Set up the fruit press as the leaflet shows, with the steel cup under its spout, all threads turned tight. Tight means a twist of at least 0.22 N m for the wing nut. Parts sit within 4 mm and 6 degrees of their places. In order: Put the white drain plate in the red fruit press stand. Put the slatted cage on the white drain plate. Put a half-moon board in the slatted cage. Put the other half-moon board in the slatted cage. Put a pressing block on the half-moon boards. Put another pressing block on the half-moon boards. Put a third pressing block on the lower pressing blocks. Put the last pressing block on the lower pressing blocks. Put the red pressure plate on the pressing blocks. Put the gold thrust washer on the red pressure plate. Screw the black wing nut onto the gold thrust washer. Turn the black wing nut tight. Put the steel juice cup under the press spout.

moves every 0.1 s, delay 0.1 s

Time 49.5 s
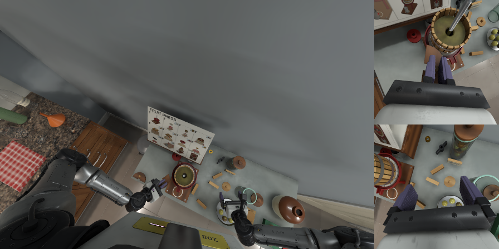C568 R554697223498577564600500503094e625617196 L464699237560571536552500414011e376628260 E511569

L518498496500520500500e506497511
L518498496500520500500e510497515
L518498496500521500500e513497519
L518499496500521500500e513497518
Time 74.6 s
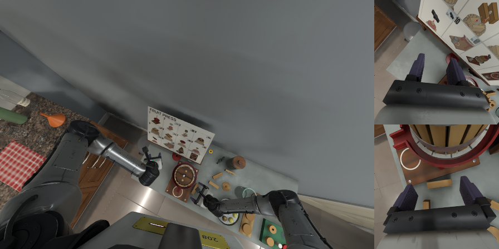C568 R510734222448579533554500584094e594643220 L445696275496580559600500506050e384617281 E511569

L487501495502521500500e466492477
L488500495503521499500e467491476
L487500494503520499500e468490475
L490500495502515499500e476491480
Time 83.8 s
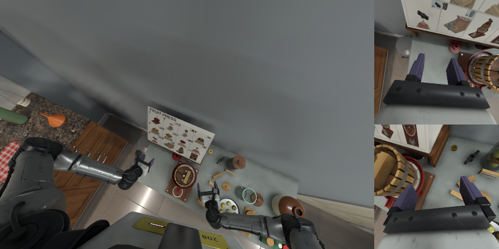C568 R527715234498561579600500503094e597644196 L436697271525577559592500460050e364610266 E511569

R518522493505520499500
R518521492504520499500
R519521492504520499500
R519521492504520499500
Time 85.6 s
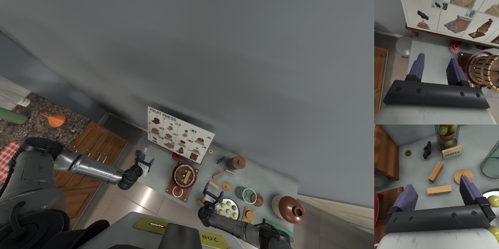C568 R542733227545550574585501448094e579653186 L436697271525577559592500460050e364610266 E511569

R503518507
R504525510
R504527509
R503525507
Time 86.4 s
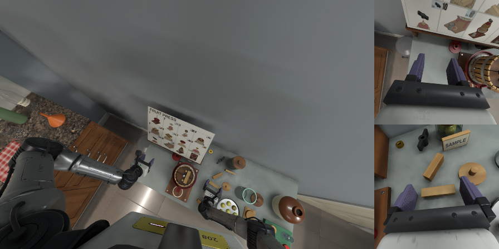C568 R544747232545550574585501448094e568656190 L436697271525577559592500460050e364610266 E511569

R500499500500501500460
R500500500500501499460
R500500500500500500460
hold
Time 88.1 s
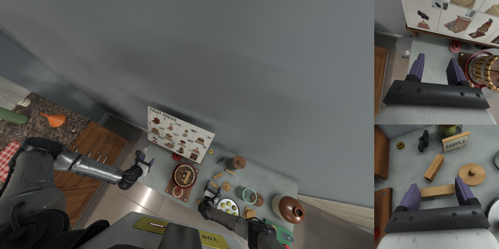C568 R544743232545550574585500447075e573655189 L436697271525577559592500460050e364610266 E511569

R494458503500494499500e535489499
R486459506500488499500e530489504
R479464509501483500500
R475468509501480500500
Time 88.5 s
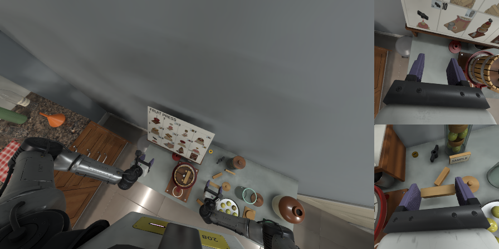C569 R542728236534550579592500461075e588652192 L439698273526577559592500460050e367612268 E511569

R475469510500480500500
R475469510500480500500
R475470510501480500500
R474470508501480500500
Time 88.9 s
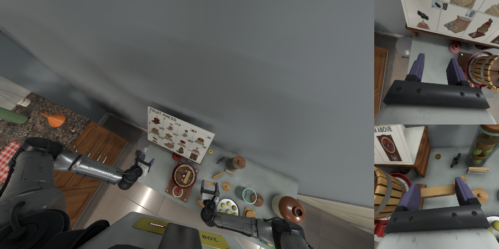C568 R528714238510550586599500488075e593647194 L436697271525577559592500460050e364610266 E511569

R475469508500480500500
R475469508500480500500e515491519
R476470508500480500500e513491521
R475470508500480501500e512491520
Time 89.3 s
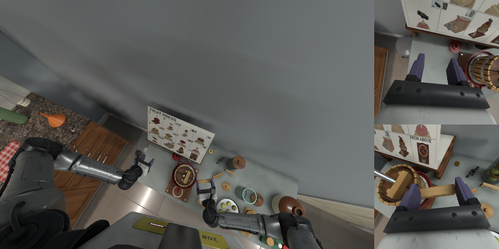C568 R518701241485550585599500517075e599643201 L436697271525577559592500460050e364611266 E511569

R475470508500481501500e511490520
R475470507500481500500
R475470507501480500500
R475471507500480500500
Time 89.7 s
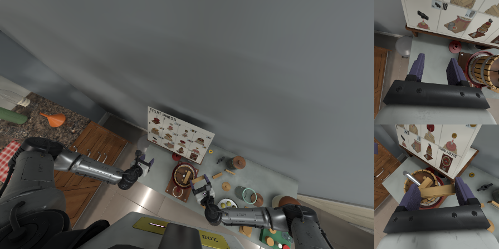C568 R507689244462550578590500544075e602639210 L436697271525577559592500460050e364610266 E511569

R476473507500480500500
R475477507500480500500
R476482506500480501500
R476488506500481501500e496490536
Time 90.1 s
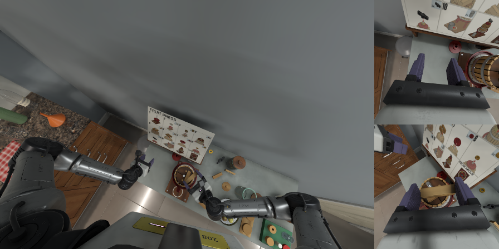C568 R497679246442550564574500567075e603635221 L436697271525577559592500460050e364610266 E511569

R476493505500481500500
R477497506500481500500
R478500505500481500500
R482502504500484500500
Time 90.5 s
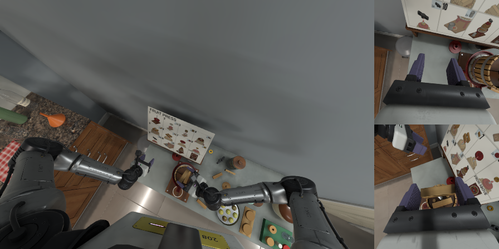C568 R488677248427550546553500585075e600631236 L436696271525577559592500460050e364610266 E511569

R486502503500488500500
R492502502499493500500
R495503501499496500500
R498504501500498500500
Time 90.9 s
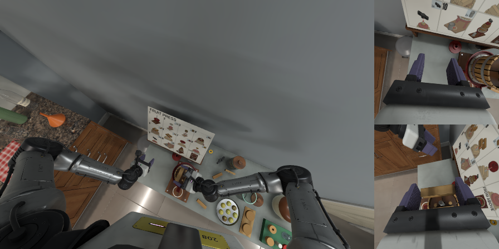C568 R484678250421550536542500591075e597629243 L436696271525577559592500460050e364610266 E511569

R499504500
hold
R500501500
hold
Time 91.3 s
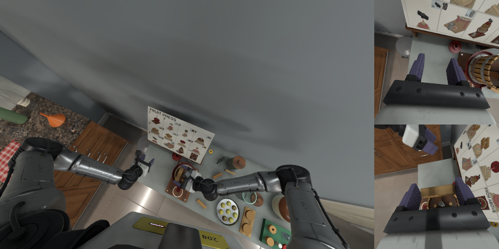C568 R483679250421550536542500591075e596629243 L436696271525577559592500460050e364610266 E511569

hold
R503510499
R505520498
R504528498
R501530500
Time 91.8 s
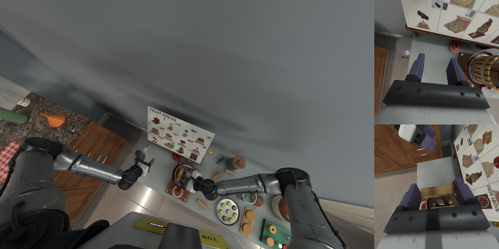C568 R485686249421550536541500591075e597632239 L436696271525577559592500460050e364610266 E511569

R500532500
R500532500
R501530500
R500526500
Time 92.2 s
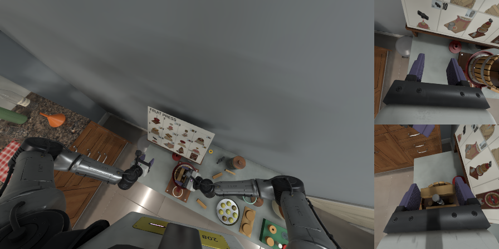C568 R485699249421550536541500591075e594638231 L436696271525577559592500460050e364610266 E511569

R500519500
R500512500
R501505500
R501502500
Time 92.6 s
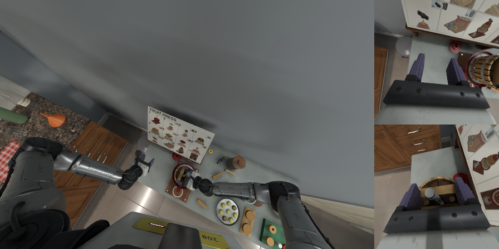C568 R485705249421550536541500591075e592641227 L436696271525577559592500460050e364610266 E511569

hold
R500501500
R500501500500500499510
hold
hold
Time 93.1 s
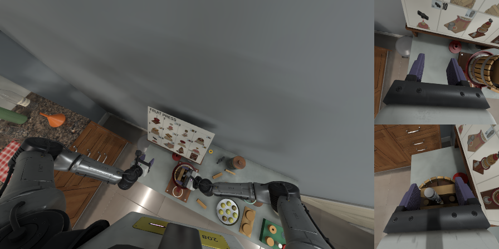C568 R485705249421550536542500591075e592641228 L436696271525577559592500460050e364610266 E511569

hold
hold
hold
R501498500
R504489498
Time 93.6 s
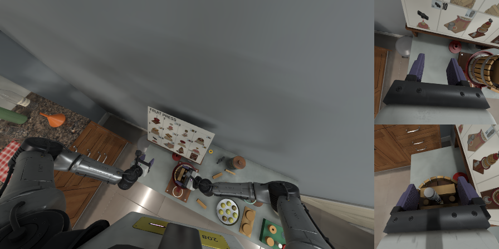C568 R485705249421550536542500591085e592641228 L436696271525577559592500460050e364610266 E511569

R509480497500501500500
R522478496499504498500
R534484495498508496500
R545499496497513494500
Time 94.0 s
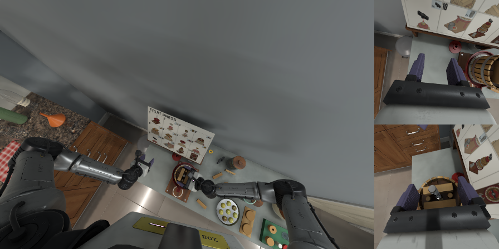C568 R491698248424552538545500589085e600635229 L436696271525577559592500460050e364610266 E511569

R550514497496516493500
R552524498495517493500
R551527499494517493500
R550530498494517494500e513495478
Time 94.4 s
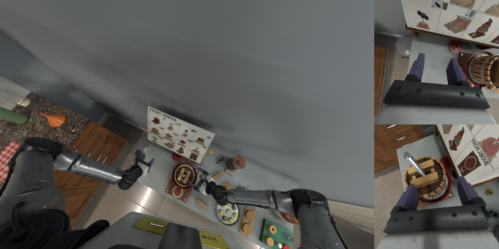C568 R511704247439562550564500577085e609631217 L436696271525577559592500460050e364610266 E511569

R549532498494517494500
R547535497494516495500
R545537498494515495500
R543538497494514495500
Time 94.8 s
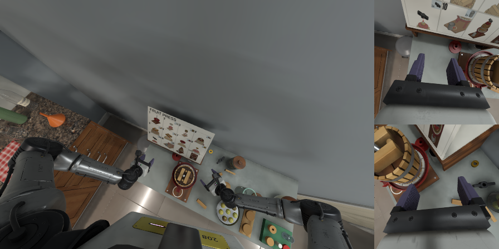C568 R531717246457570557580500560085e612631209 L436696271525577559592500460050e364610266 E511569

R541536498494514496500
R535531498495512497500
R527524498496509497500
R518516499497506498500
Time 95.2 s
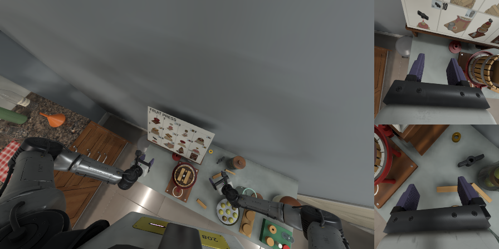C568 R547731245471577557589500545085e611633205 L436696271525577559592500460050e364610266 E511569

R512510499498504499500
R506506499
R503504500499501499500
R501502500
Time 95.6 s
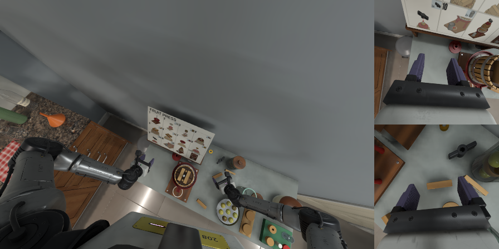C568 R552735244475578557591500540085e610634205 L436696271525577559592500460050e364610266 E511569

R501500500500501500500
R501500500
hold
hold
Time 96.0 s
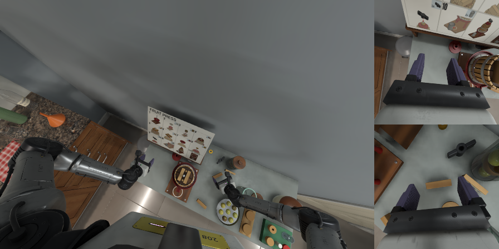C568 R552736244476579557592500539085e610634205 L436696271525577559592500460050e364610266 E511569

hold
R498509502
R497518506
R495525508499499500500
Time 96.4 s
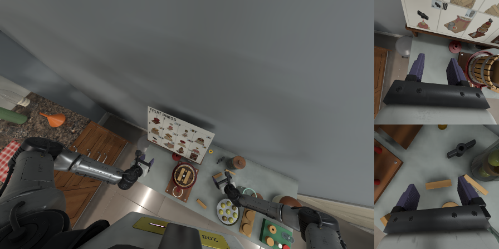C568 R552738245476579557592500539085e608636205 L437696271525577559592500460050e364610266 E511569

R496527509
R497524508e479514507
R498519504e483511505
R499511502
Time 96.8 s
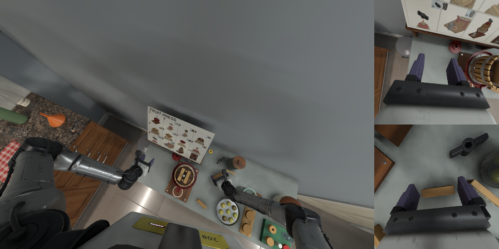C568 R550748249475579556591500540085e599642207 L436696271525577559592500460050e364610266 E511569

hold
hold
R500500500500500500460
R500500500500500500460
R500500499500500500460
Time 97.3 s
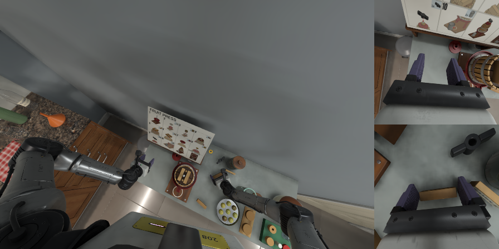C568 R550750249475579556592500540085e599642208 L436697271525577559592500460050e364610266 E511569

hold
R500500500500500500460
R500500500500500500490
R500500500500500500490
